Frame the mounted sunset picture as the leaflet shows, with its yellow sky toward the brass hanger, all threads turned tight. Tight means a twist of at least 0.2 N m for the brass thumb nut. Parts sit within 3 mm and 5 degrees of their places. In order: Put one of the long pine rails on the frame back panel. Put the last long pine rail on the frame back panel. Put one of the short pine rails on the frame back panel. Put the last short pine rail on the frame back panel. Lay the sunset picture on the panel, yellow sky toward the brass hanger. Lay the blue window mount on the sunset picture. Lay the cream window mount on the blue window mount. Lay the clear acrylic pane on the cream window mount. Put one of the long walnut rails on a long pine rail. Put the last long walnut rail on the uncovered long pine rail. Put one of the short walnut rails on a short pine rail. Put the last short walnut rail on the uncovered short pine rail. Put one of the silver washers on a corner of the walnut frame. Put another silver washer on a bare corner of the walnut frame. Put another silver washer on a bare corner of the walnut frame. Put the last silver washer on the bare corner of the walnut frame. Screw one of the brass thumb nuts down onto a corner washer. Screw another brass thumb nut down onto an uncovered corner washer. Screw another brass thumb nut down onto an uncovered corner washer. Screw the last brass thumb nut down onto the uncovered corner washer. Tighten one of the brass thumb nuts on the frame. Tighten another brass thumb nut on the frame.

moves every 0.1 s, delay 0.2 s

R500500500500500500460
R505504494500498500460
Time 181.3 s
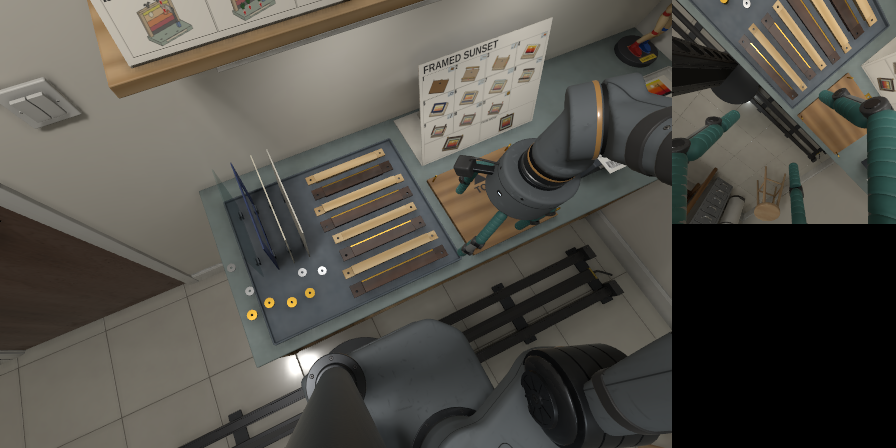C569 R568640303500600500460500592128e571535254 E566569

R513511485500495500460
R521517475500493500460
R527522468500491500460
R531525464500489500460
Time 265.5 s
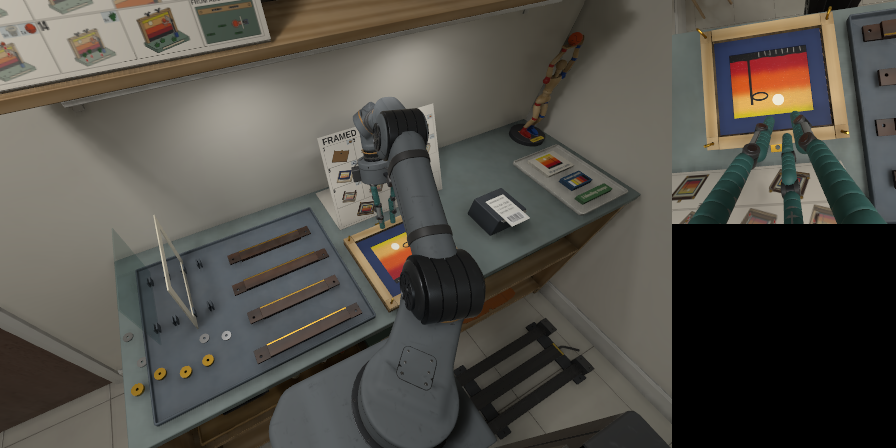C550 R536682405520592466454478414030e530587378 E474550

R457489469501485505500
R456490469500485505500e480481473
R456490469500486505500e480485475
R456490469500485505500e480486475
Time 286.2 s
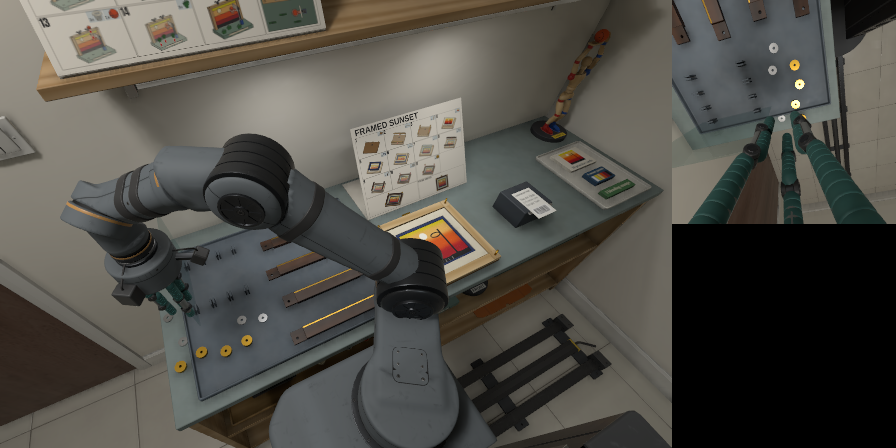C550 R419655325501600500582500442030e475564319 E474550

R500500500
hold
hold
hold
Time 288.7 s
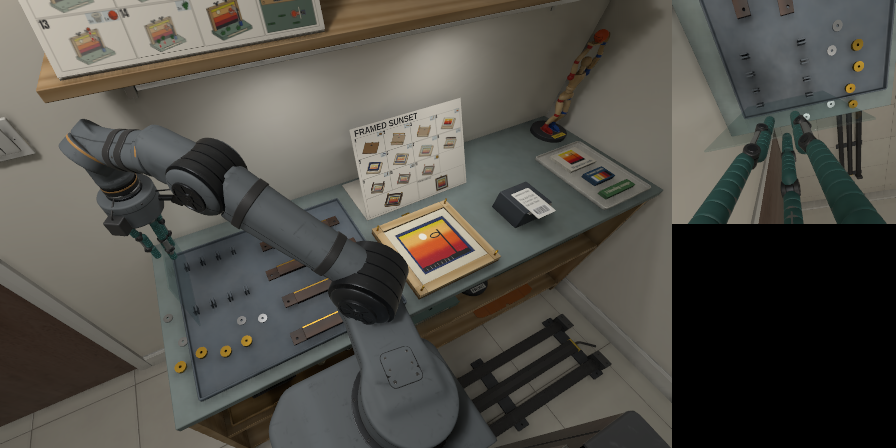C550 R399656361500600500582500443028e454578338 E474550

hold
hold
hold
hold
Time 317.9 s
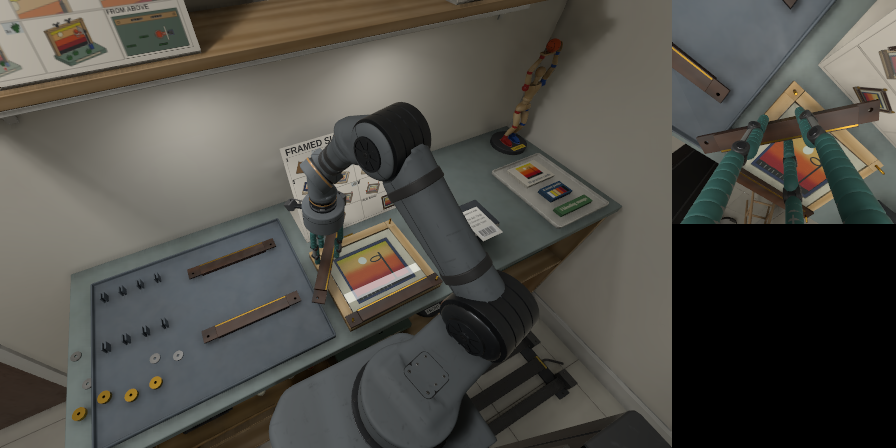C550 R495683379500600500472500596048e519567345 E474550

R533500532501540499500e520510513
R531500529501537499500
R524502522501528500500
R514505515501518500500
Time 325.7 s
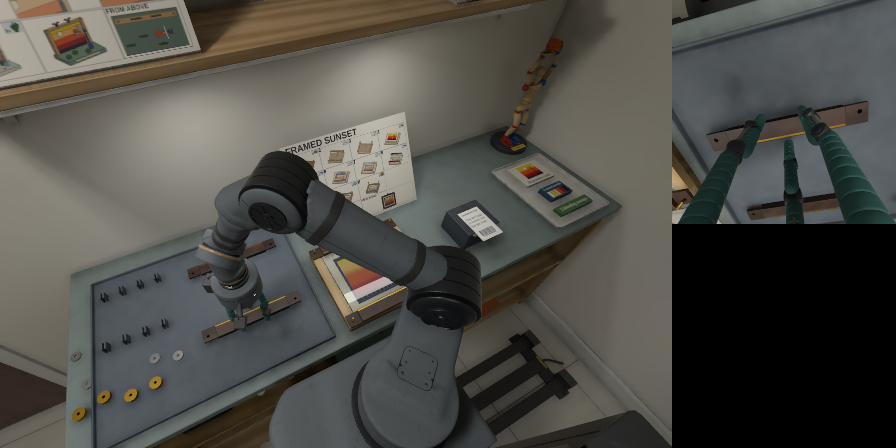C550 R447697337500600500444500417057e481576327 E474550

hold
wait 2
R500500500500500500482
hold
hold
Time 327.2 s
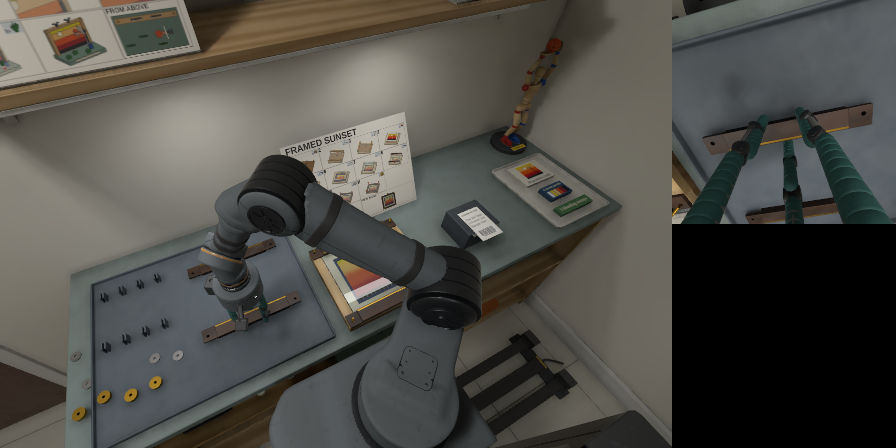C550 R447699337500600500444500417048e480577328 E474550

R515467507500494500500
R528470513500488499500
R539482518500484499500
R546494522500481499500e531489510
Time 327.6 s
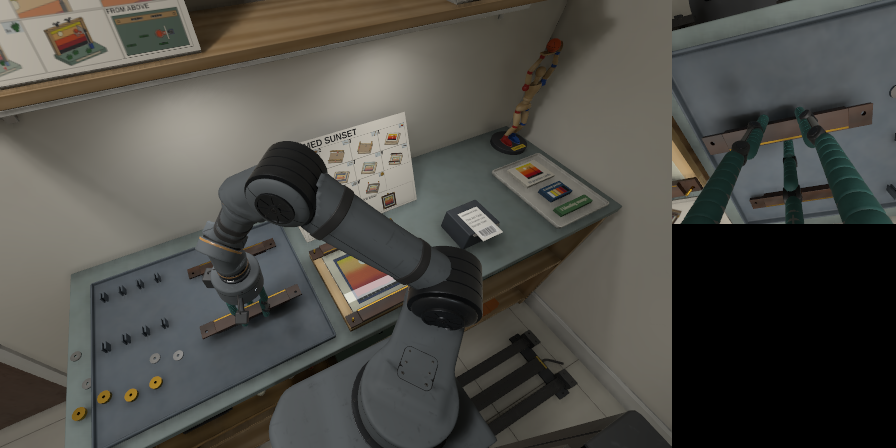C550 R449689339499600500447500415048e486570328 E474550

R549500524500480499500e531493512
R549500523500480499500e530493512
R548501523500480499500e531494511
R548500524500480499500e530494513
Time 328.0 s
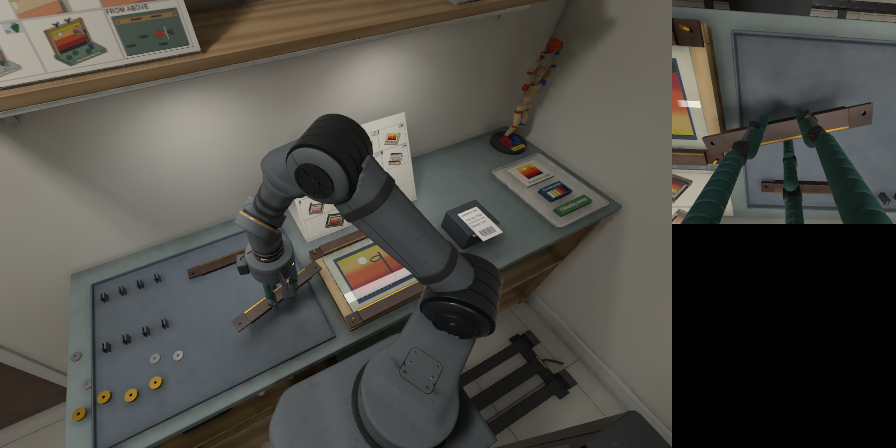C550 R468685347499600500472500404048e500563331 E474550

R549500524500480499500e529494514
R549500524500479499500e531496512
R548500523501479500500
R549500523501480500500
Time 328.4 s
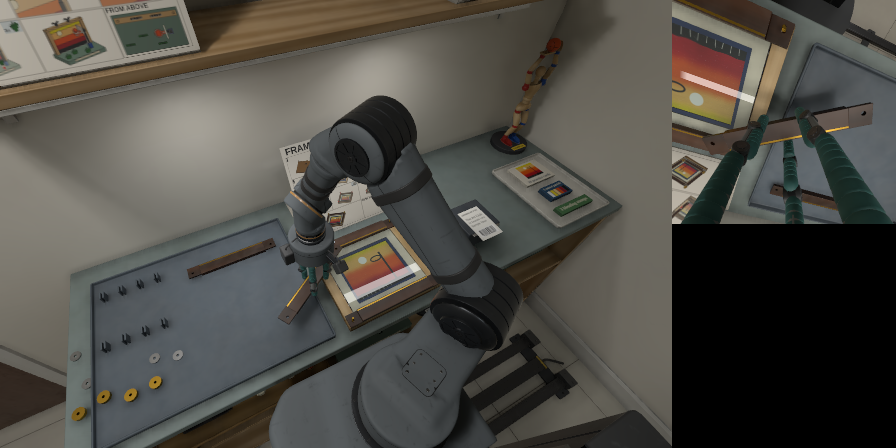C550 R490685357500600500503500400048e514561337 E474550

R549500524500480499500
R548500524500479499500
R548500523501479499500
R549499523501480499500
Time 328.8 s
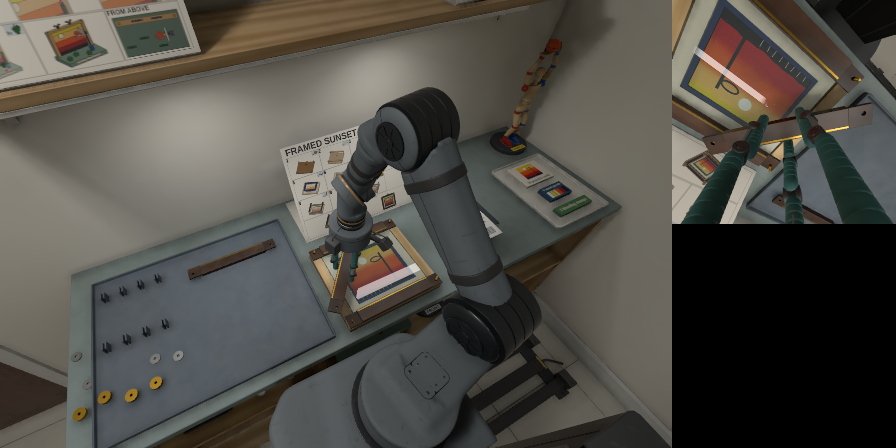C550 R511685367499600500534500406048e528561343 E474550

R549499524501480499500
R548500524500480499500
R548501523501480499500
R546501522501480499500
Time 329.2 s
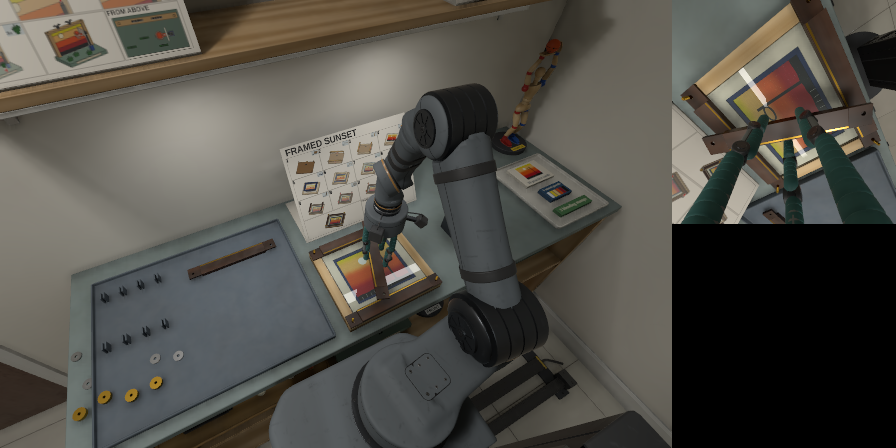C550 R533685377499600500561500421048e542561347 E474550

R537502518501484499500
R526505513501489499500
R513504507501494499500
hold
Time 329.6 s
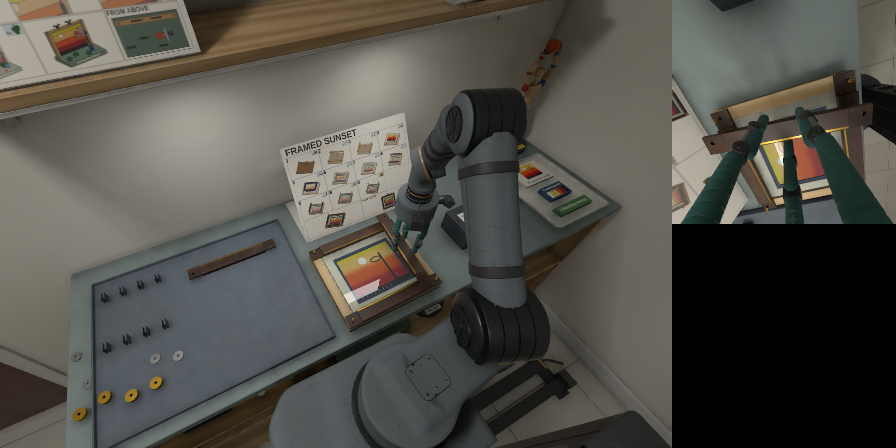C550 R552686386499600499581500441048e554565352 E474550

R500499500
hold
hold
hold
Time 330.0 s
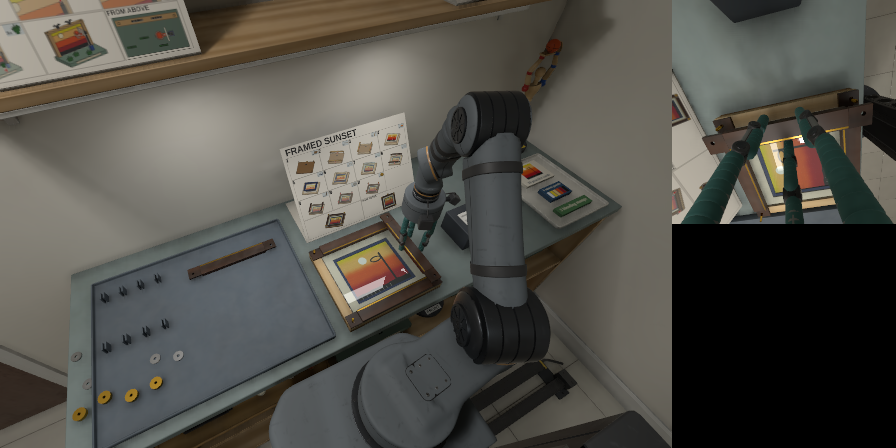C550 R555687388500600500584500445048e556566353 E474550

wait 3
R506504502e505507499
R511507504e508509501
R508508503
R503507502
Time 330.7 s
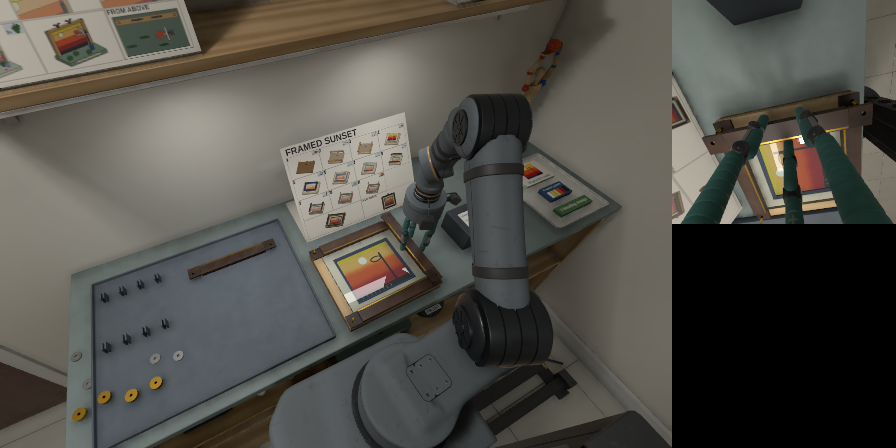C550 R557688389500600500584500445048e557566352 E474550

R500507501
R500506500
R500504500
hold
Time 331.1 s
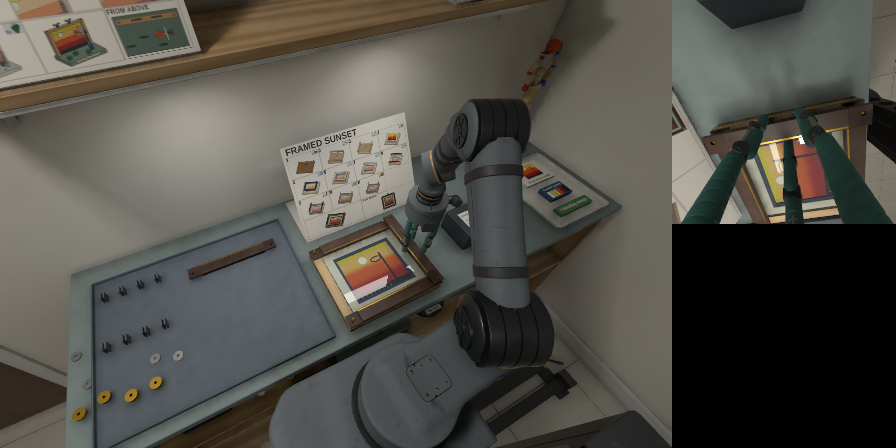C550 R558691389500600500584500445048e558569354 E474550

hold
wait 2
R501500500
R501501501
R501505501
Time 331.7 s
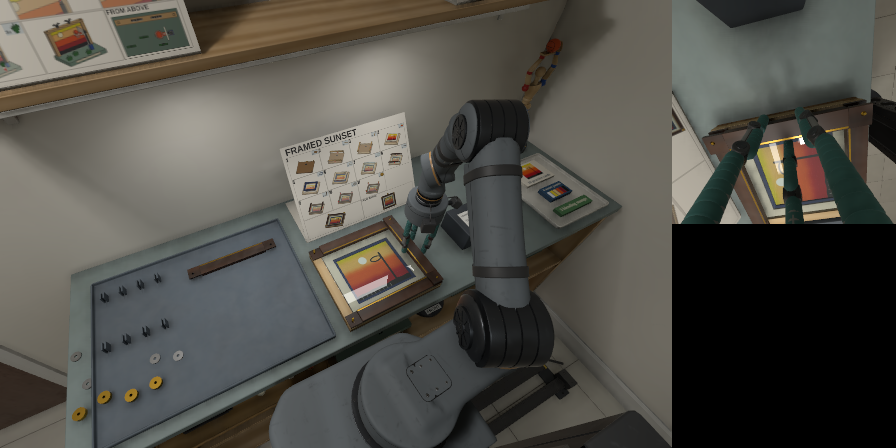C550 R558692389500600500584500445048e558570354 E474550

R501508500
R501506500
hold
hold
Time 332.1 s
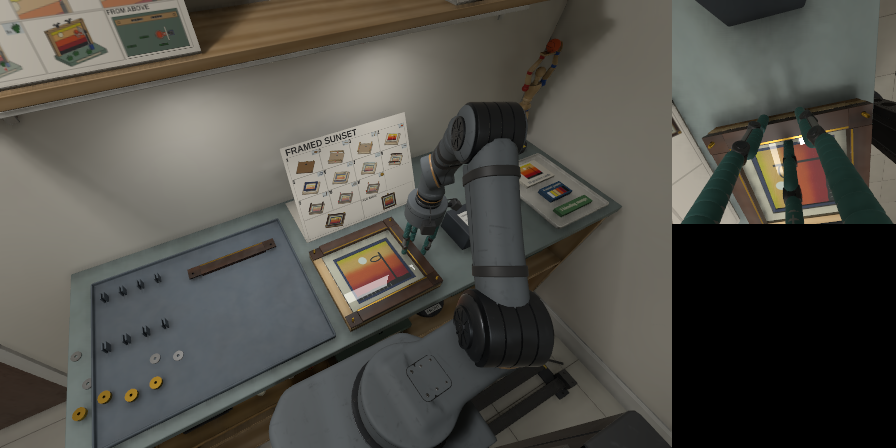C550 R559694389500600500584500445048e559571355 E474550

hold
hold
R501500500501500500511
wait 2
R499500500
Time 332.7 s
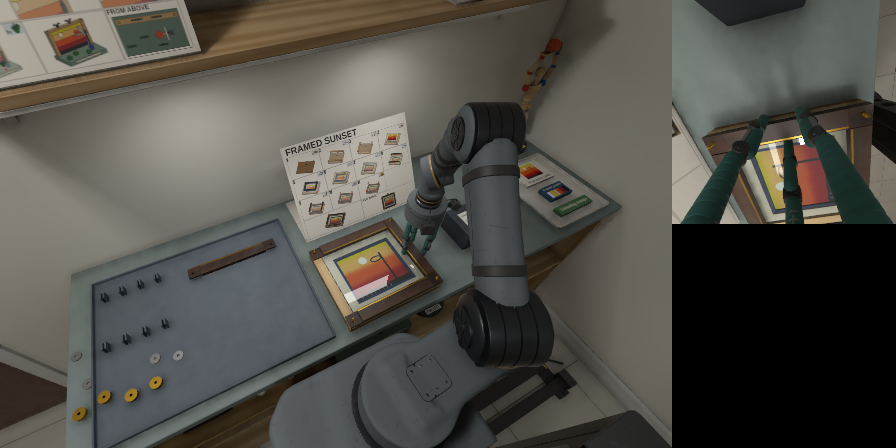C550 R559694389500600500584500445051e558572356 E474550

hold
hold
hold
hold
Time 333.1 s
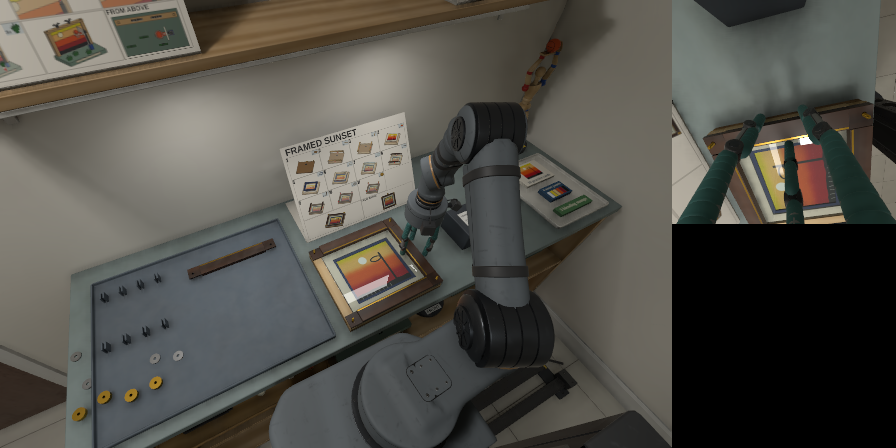C550 R559694389500600501584500445060e559572355 E474550

R498487500500501500500
R493474500500502500500
R477473499499508500500
R459481497499514500500
R447491497499517500500
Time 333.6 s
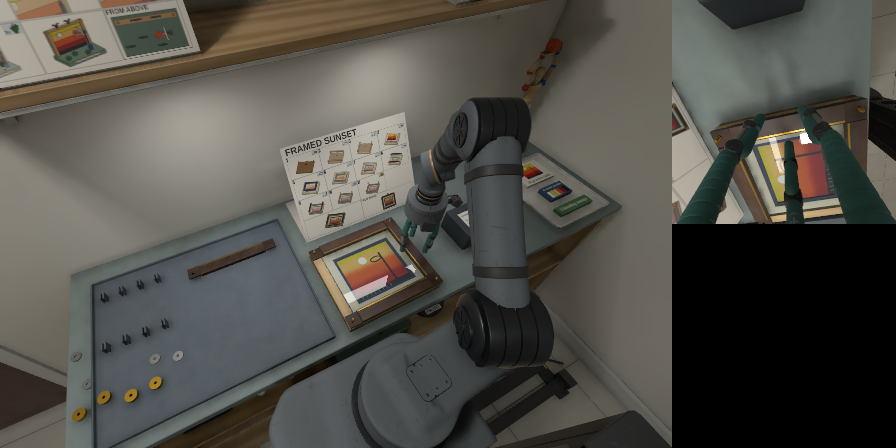C550 R557688389500600501583500444060e557568353 E474550

R445498497499518500500
R445500496500518500500
R445500497500518501500
R445500497500519501500
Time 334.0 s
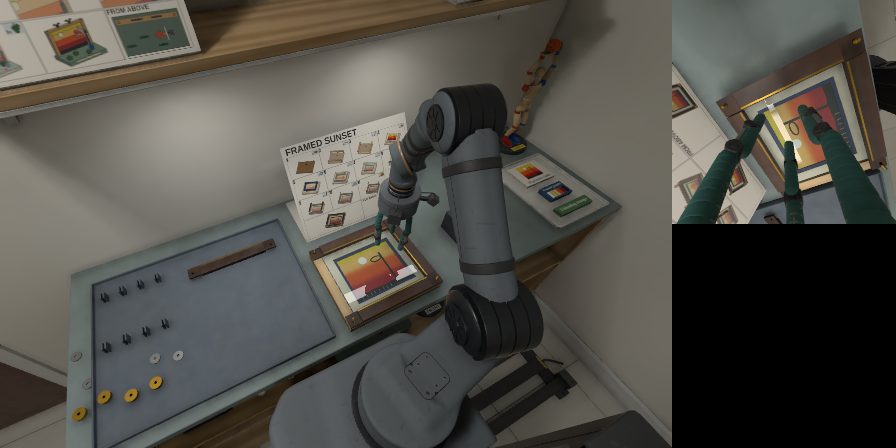C550 R537683388501600500567500426060e544563352 E474550

R445501497500519501500e466506501
R445500497500519501500e467506499
R445500496500519501500e465506501
R445500496500518500500e465506499
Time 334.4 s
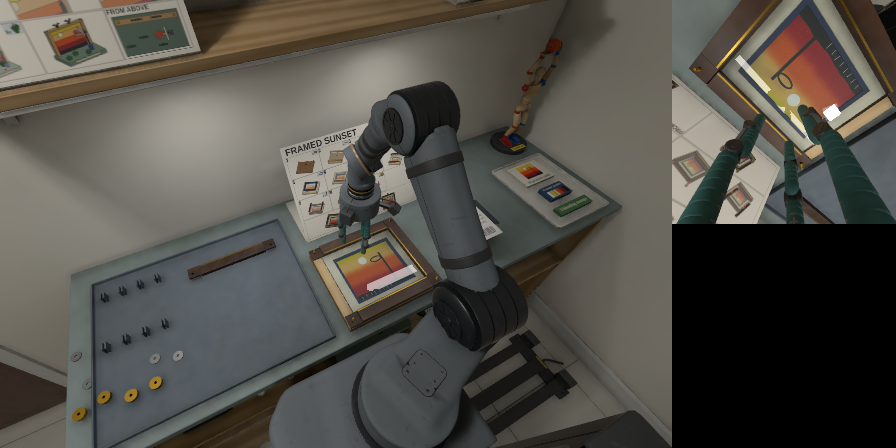C550 R513683387500600500543500410060e529564353 E474550

R445500497500518500500
R445500497500519501500
R445500497500519501500
R445500497500518501500
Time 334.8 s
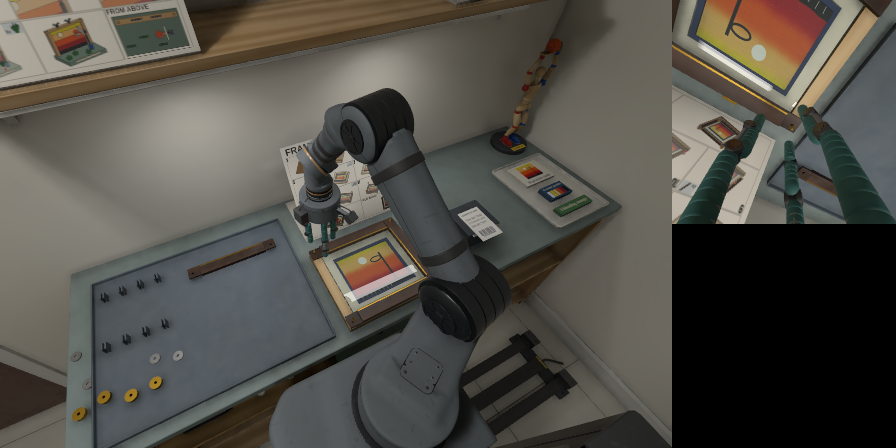C550 R489683386501600500516500401060e513567353 E474550

R445500497500518501500
R445500497501518501500
R445500497501518500500
R445500497500518500500
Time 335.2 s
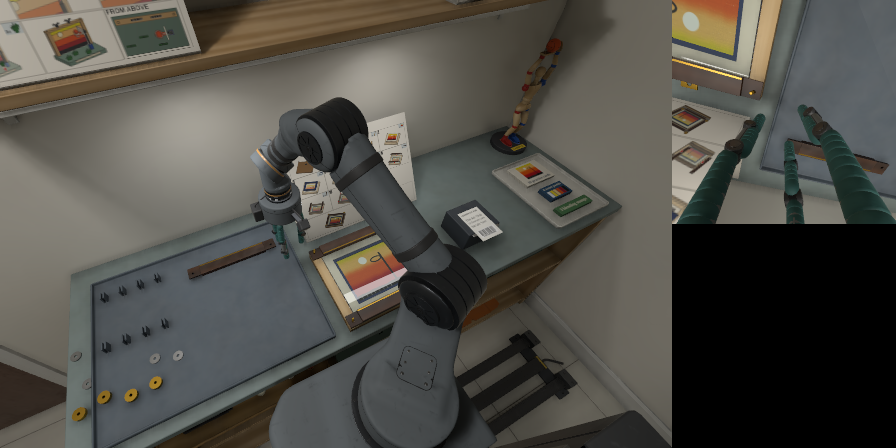C550 R464683385500600499487500401060e496571354 E474550

R445501497500519501500
R447503497501518501500
R451507497501516501500e465523498
R466515498501511501500e476524499
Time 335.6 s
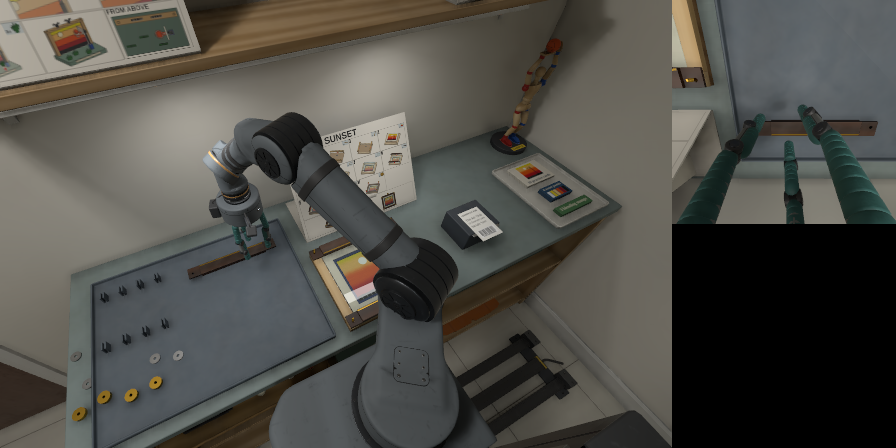C550 R440683384501600499460499408060e479578354 E474550

R483520500501506501500
R495514501
hold
hold
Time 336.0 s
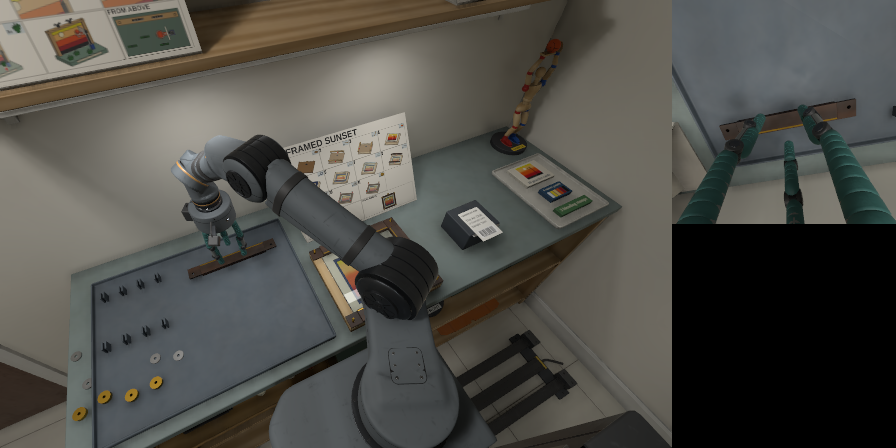C550 R425689383501600500444500417060e467588353 E474550

R500500500
hold
hold
hold
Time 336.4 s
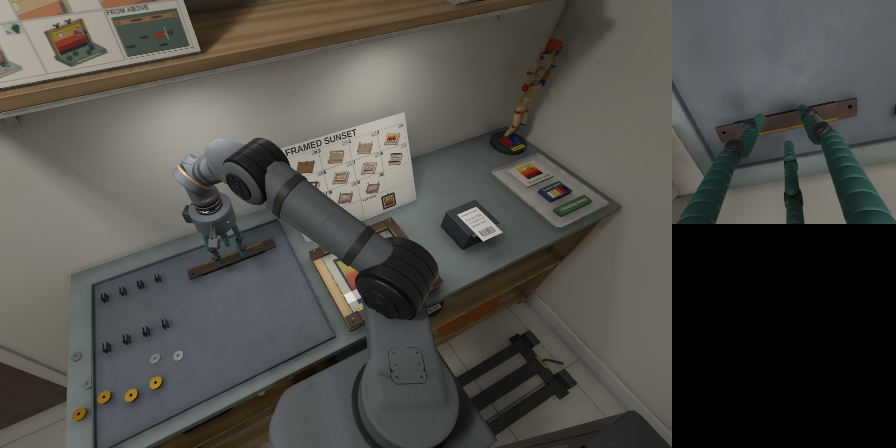C550 R424691383500600500444500417059e467589353 E474550

R500510500
R500519501
R500521501
R499517500
R499509500
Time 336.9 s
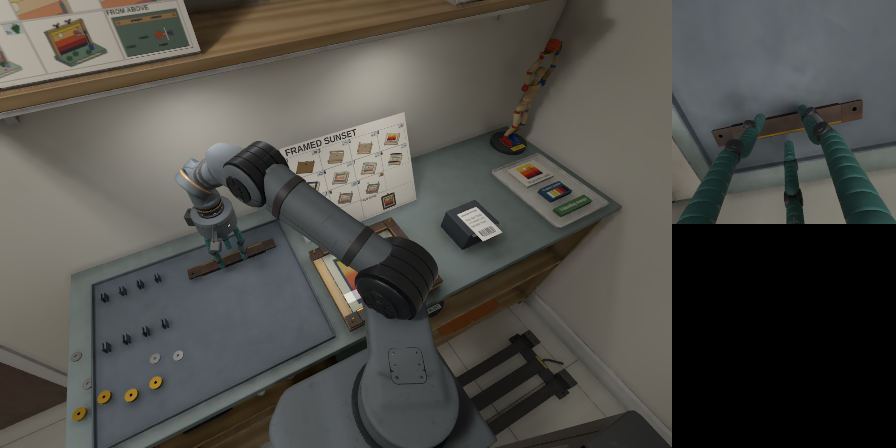C550 R424695383500600500444500417059e466591354 E474550

R500503500
hold
hold
hold
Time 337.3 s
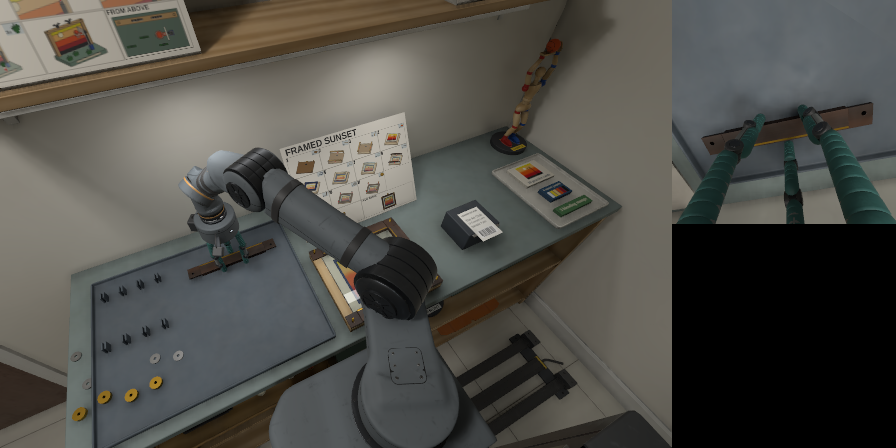C550 R424699383500600500444500417060e465594355 E474550

R500500500500500500479
hold
hold
hold
hold
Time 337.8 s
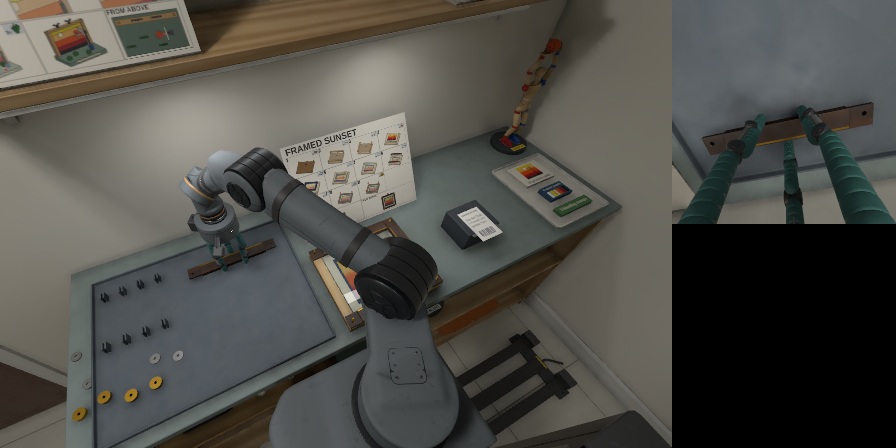C550 R424699383500600500444500417053e466594355 E474550

hold
hold
hold
hold
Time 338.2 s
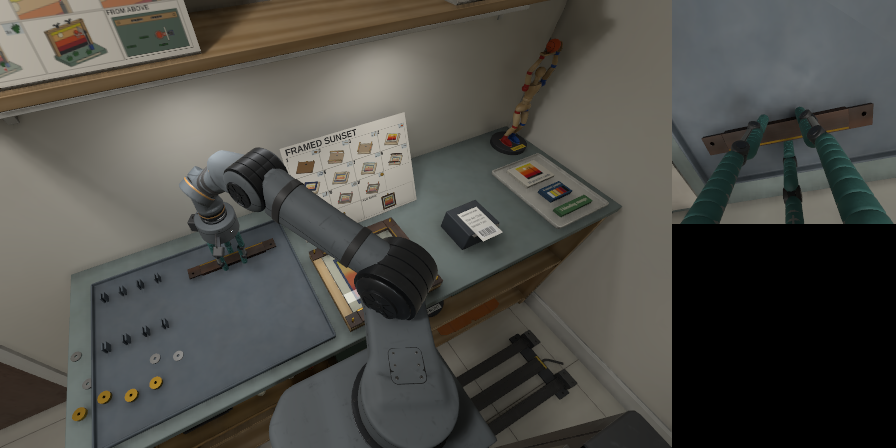C550 R424699383500600500444500417049e466594355 E474550

hold
R500487499
R502474499500501500500
R513467496500507500500
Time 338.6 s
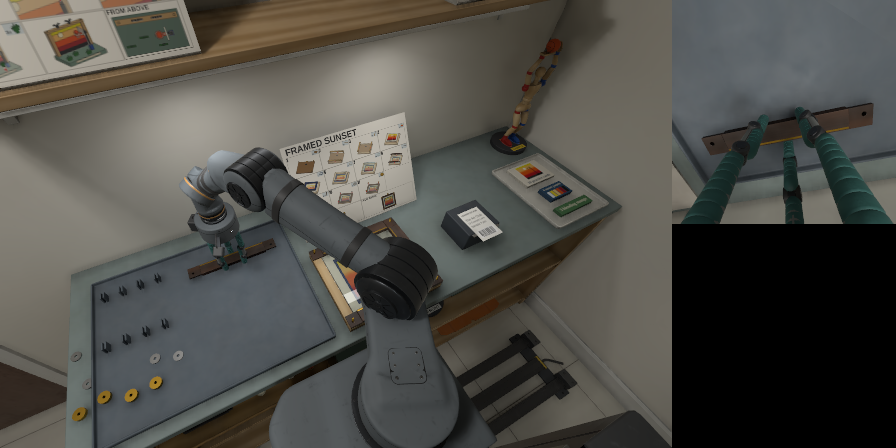C550 R424699383500600500444500417048e466594355 E474550

R527469492499515499500
R538480489499522500500
R546493487499527500500
R549500486499529499500
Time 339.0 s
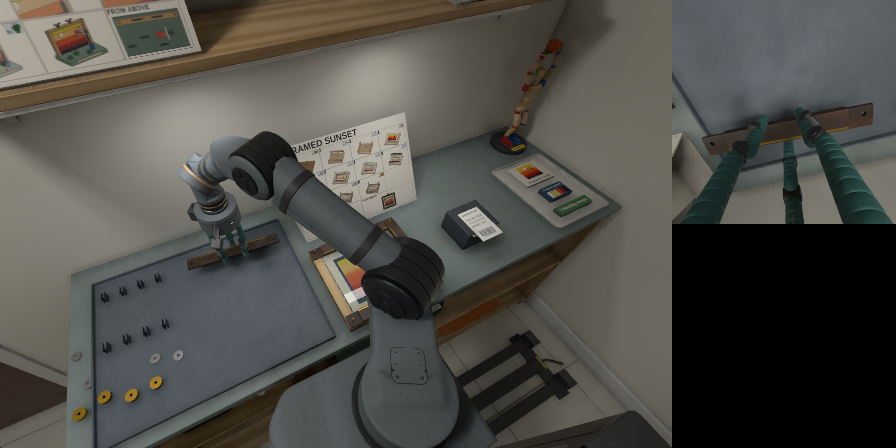C550 R430687381500600501435500424048e472583352 E474550

R550500485499529499500
R549500485499529499500e536487490
R549500485499529500500e534488491
R550500485499529500500e533486491
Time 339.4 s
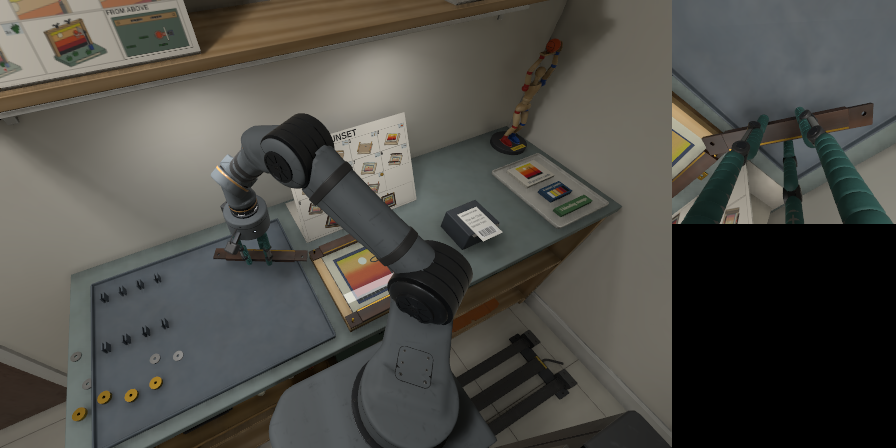C550 R451685375500600501409500458048e488574348 E474550

R549500486499529499500e532487491
R549500486499529499500e531488490
R549500486499529500500e532489490
R549500486499529500500
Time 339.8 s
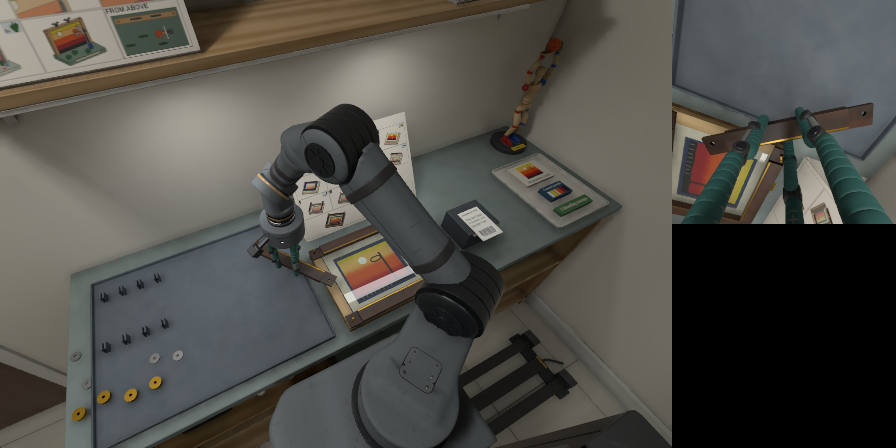C550 R472685369500600501400500501048e503567343 E474550

R546500486499527499500
R536503489499521499500
R525505492499515499500
R513504496500508499500
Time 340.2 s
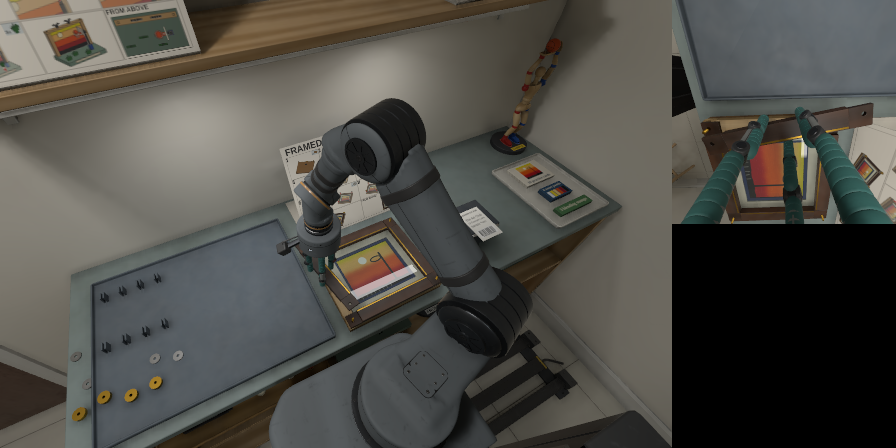C550 R493685362499600500410499543048e517563338 E474550

hold
hold
hold
hold
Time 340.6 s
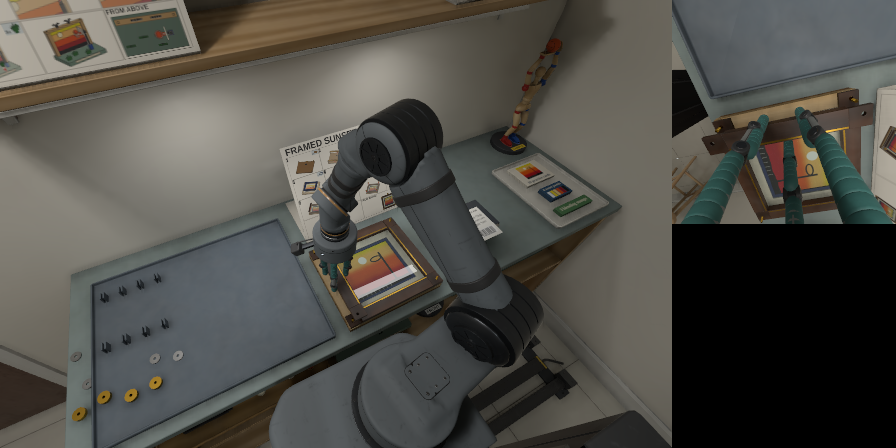C550 R500687360500600500417500556048e520562337 E474550

hold
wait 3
R495504497
R491509495
R493510496
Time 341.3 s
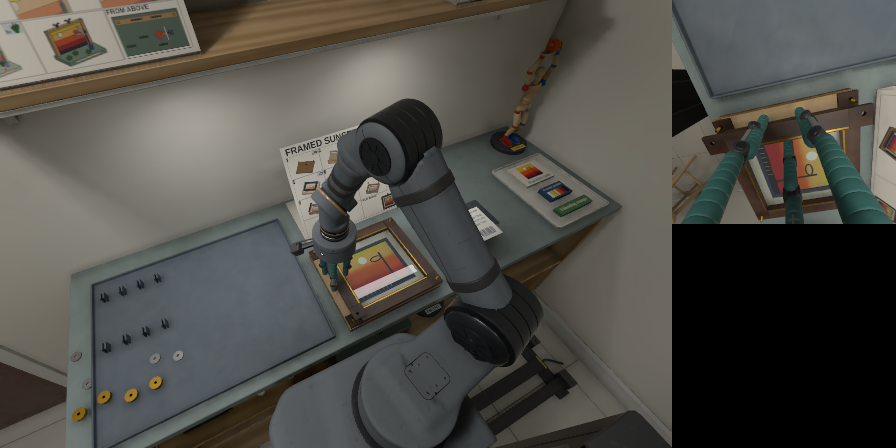C550 R500687360500600500417500555048e520562337 E474550

R497508498
R500506500
R501505500
R500503500
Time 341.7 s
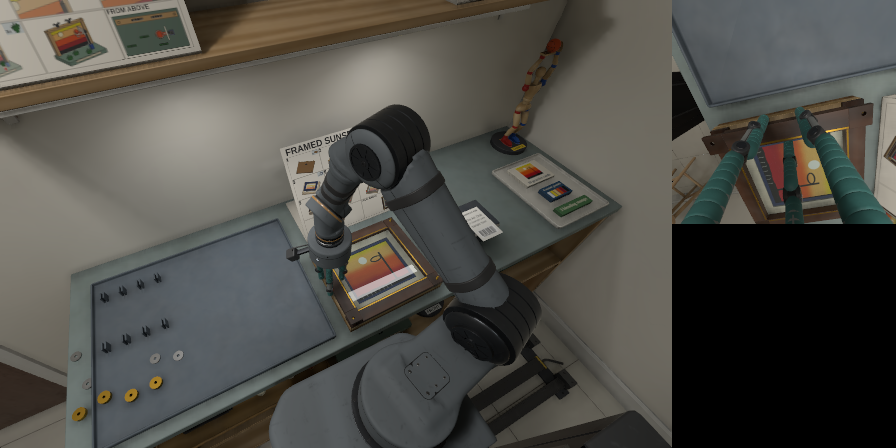C550 R497691359500600501417500555048e517565338 E474550

hold
hold
hold
hold
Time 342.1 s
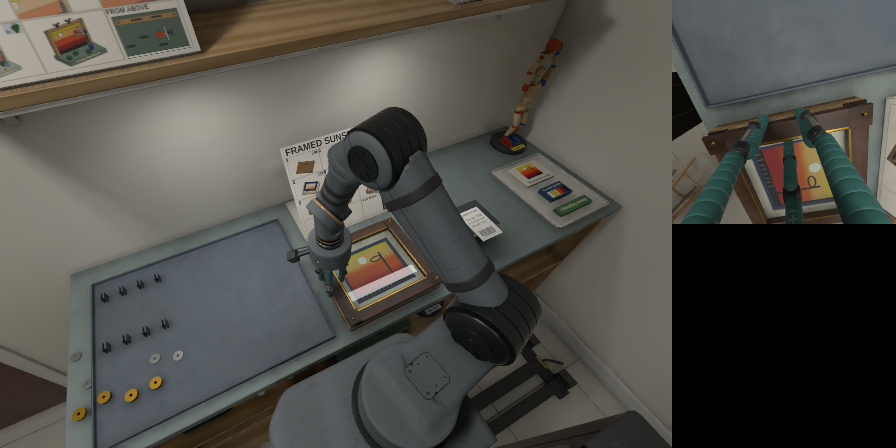C550 R497692359500600500417500555048e516566339 E474550

R500500499
R499501499
R499505499
R500509499
R500507499500500500500
hold
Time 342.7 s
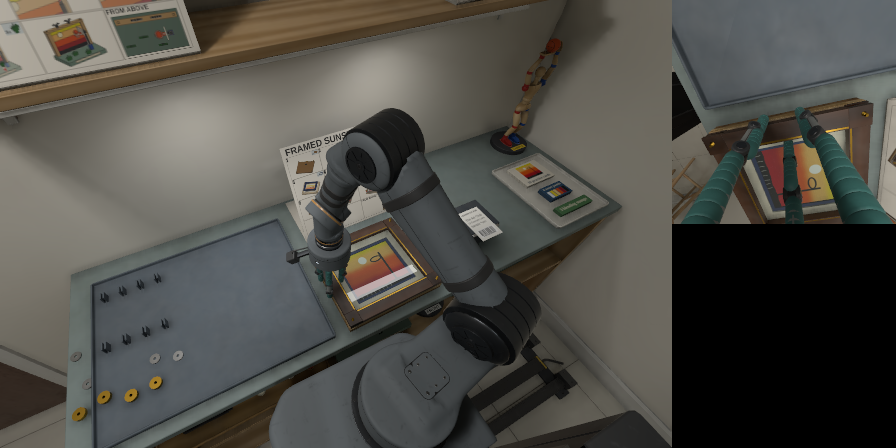C550 R497693359500600500416500555048e516567339 E474550

hold
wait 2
R500502500500500500511
hold
hold
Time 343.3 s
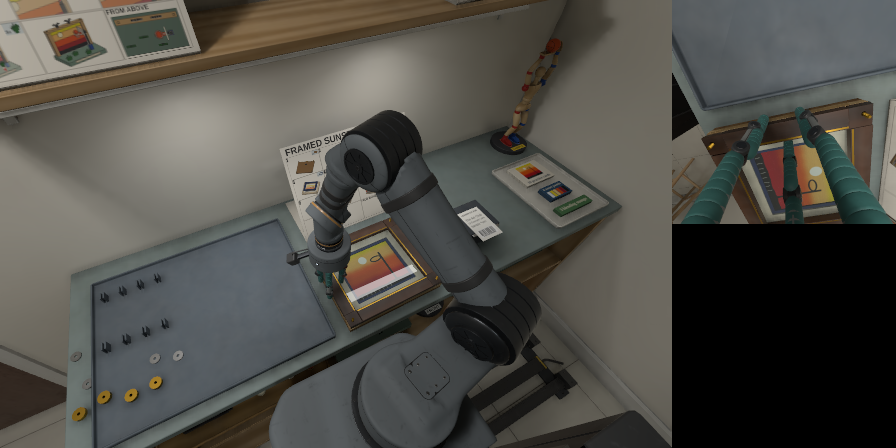C550 R497694359500600501416500555048e515568339 E474550

hold
hold
hold
R499486499
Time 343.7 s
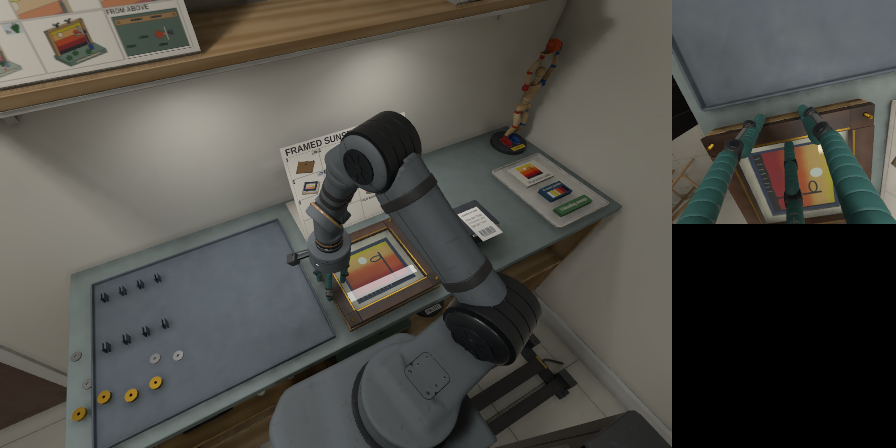C550 R497695359500600501416500555059e515568340 E474550

R495474497500499500479
R481472491499496500500
R466478485499493500500
R455488481500491500500
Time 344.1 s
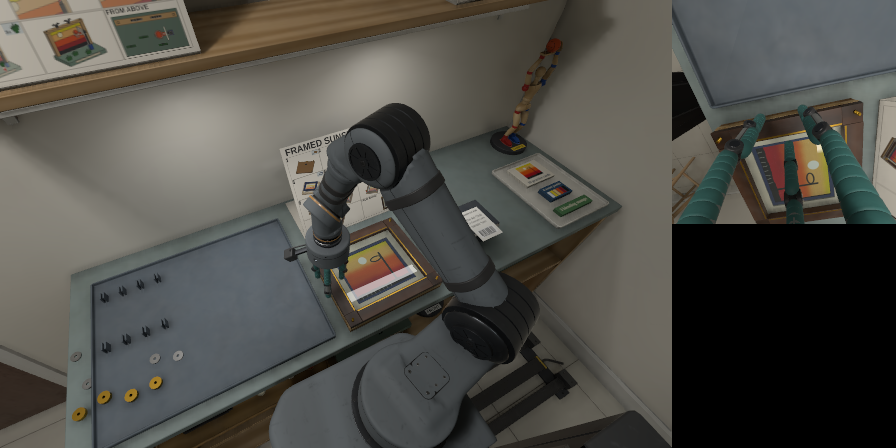C550 R495688358500600501416500554058e516564337 E474550

R451497478500490500500e472505487
R451500478499490500500
R451500478499490500500
R450500478500490500500
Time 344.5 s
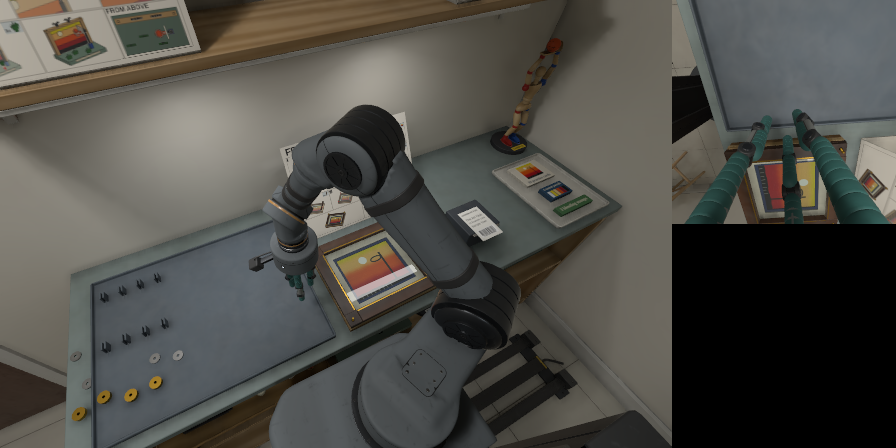C550 R476683349500600500409500542039e508561332 E474550

R450500478500490501500
R451500478500489501500
R451500478500489501500
R451500478500490500500
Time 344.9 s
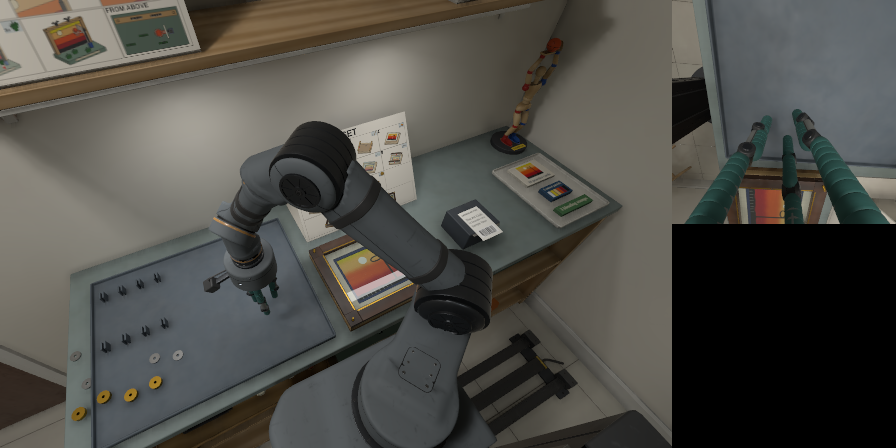C550 R454682340500600500404500527039e493565328 E474550

R451500478500490500500
R451500478500490501500
R451500479500490501500
R450500479500490501500
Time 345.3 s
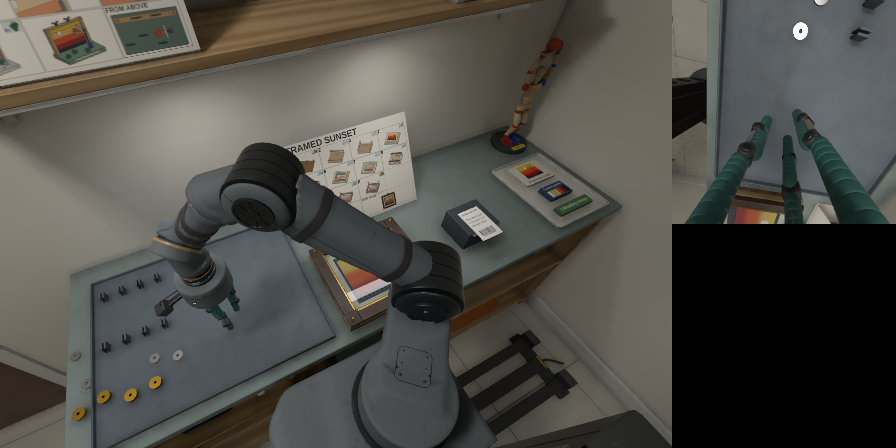C550 R432683331501600500401501511039e477569324 E474550

R450500478500490501500
R451500478500490501500
R452501479500490501500e466520487
R453506480500490501500e466523487
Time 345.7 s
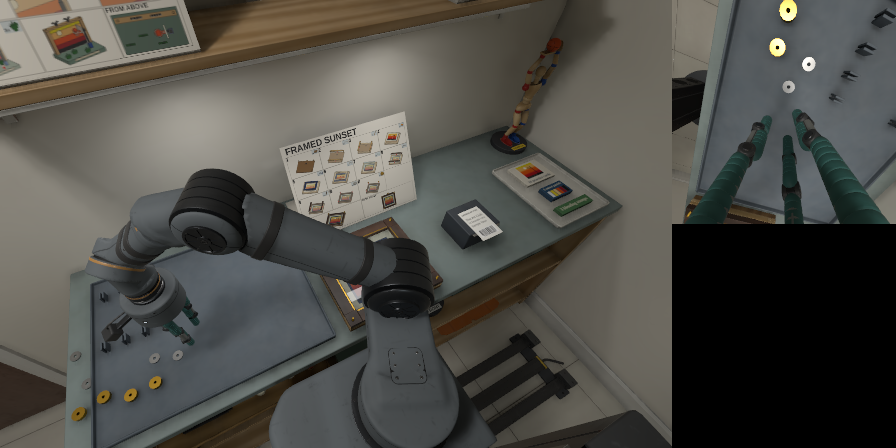C550 R410682321501600500400501496039e461576319 E474550

R458512481500491501500e468524487
R472519488
R488523495501498501500
R497514500
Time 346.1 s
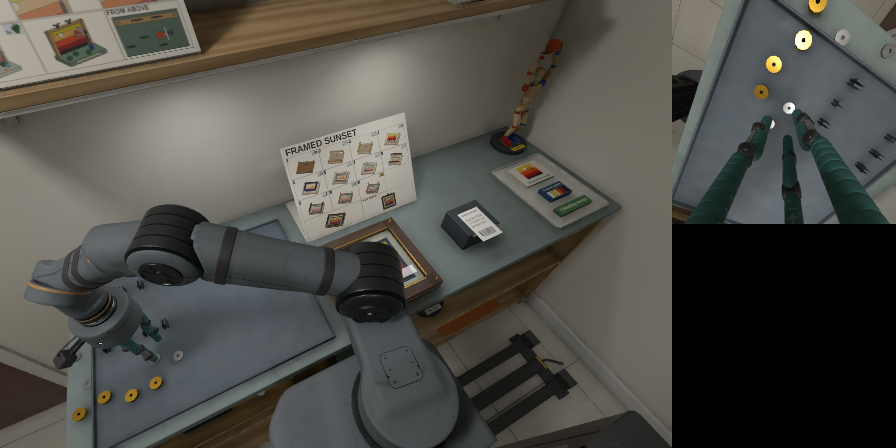C550 R391687313501600499402501482039e445586313 E474550

R500504501500500502500
hold
hold
hold
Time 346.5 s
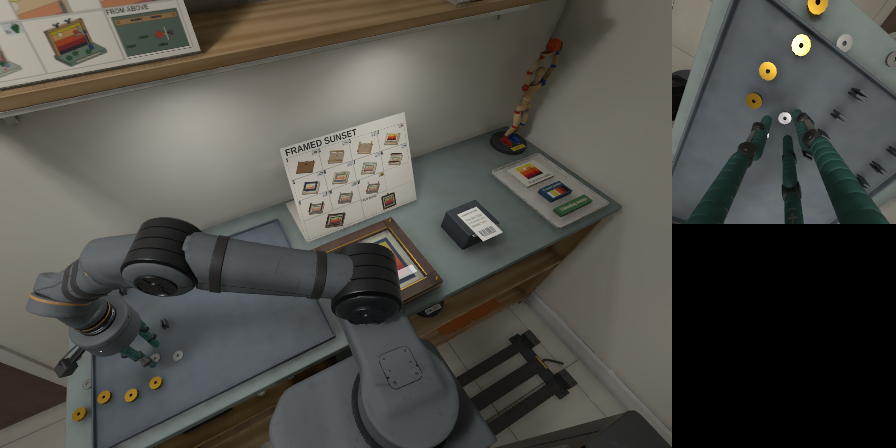C550 R390692312500600500402500482039e442591312 E474550

hold
hold
R500511501
R499521502
R499521502
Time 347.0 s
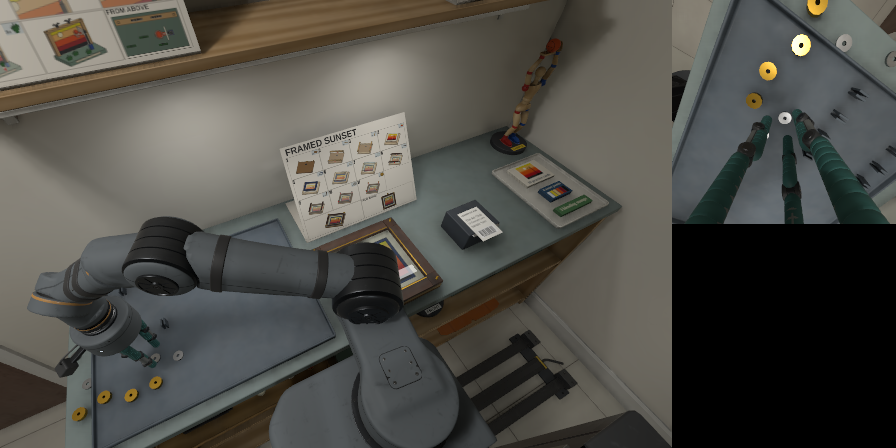C550 R389692312500600500402500482039e442591312 E474550

R500514501
R500507500
hold
hold
